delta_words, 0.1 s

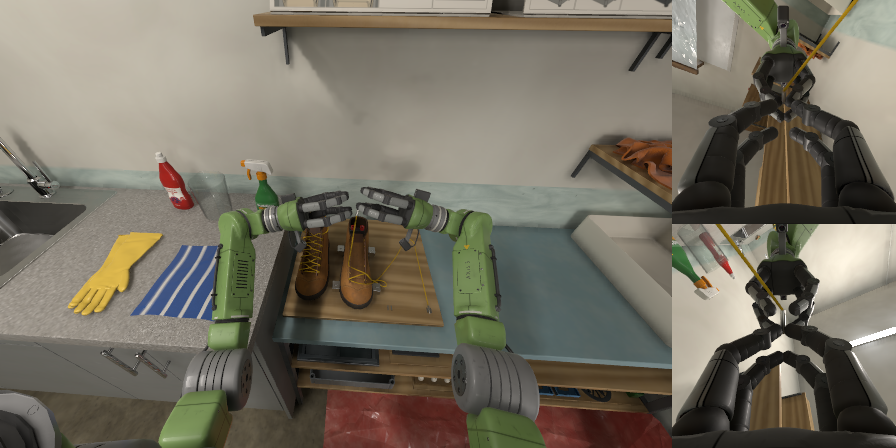R 66 339 458, -97 -22 13, -3 -41 -91, 1, tips 18 -9 146, 18 8 146, -18 4 147, -18 -7 146. L 20 350 455, 97 -22 7, 3 40 91, 14, tips 18 15 147, 18 -15 146, -18 -14 146, -18 15 146. Base. Camera 728, 0 67 74, 100 -1 0

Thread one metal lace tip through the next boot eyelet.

R right 0 close 1t500506497i500491496m500489495r500510496 L right 14 down 4 near 3 close 1t500501499i500500500m500500500r500500500 B500500500
